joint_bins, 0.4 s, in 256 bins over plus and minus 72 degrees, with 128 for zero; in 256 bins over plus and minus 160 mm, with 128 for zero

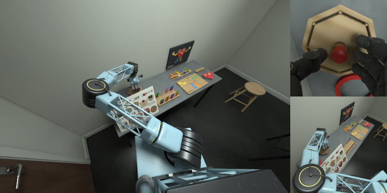R joints -59 74 -70 96 77 68 134, 745 207 107, 3 1 -100, -97 -25 -3, 47, tips 0 -33 175, 30 38 178, 0 37 178, -30 38 178. Torso joints 555. Camera 13 193 918, 59 -8 -81, -14 -99 0

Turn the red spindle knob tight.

128 127 129 128 127 127 120 73 128 131 129 128 125 127 128 125 128 128 125 128 128
